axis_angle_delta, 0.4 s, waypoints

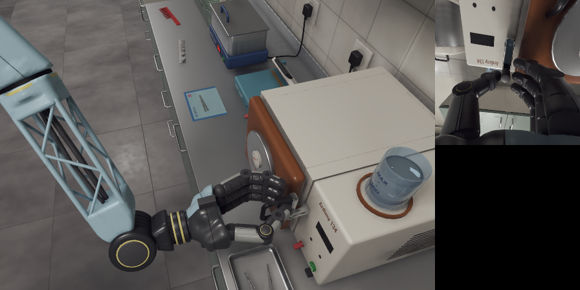R 842 90 225, 100 -1 1, 1 100 -10, 21, tips 0 -24 176, 30 20 177, 0 20 177, -30 19 178. Camera 659 -170 757, 16 62 -77, 96 -28 -2

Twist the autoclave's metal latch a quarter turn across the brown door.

position: 0.0 2.1 -0.4; rotation: -1.00 0.01 0.00 18.2; gripper: 0.0; thumb: 0.0 2.5 -1.0; index: 0.0 -1.0 -0.4; middle: 0.0 -1.0 -0.4; ring: 0.0 -1.2 -0.5
